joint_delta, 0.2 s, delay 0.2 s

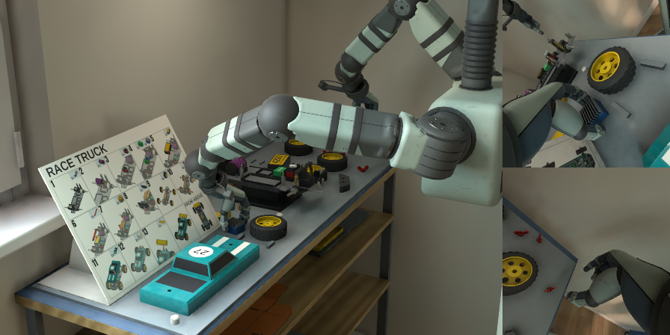R joints 145 -12 -9 112 29 -39 83, 437 -346 149, -2 -1 -100, -20 -98 1, 31, tips 13 9 104, 12 69 105, 5 36 62, -9 34 55. L joints 107 28 38 69 15 -55 -120, 550 175 30, 1 0 -100, 17 99 0, 49, tips 13 -9 104, 20 -70 105, 5 -70 105, -9 -33 55. Torso joints 675. Base. Camera -308 1563 772, 47 -81 -35, -87 -50 -1

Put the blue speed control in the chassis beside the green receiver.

R500500500500500500500499t500500500i501501500m500500500r500500500 L500500500500500500500488t500494500i500506500m500506500r500500500 B500500500
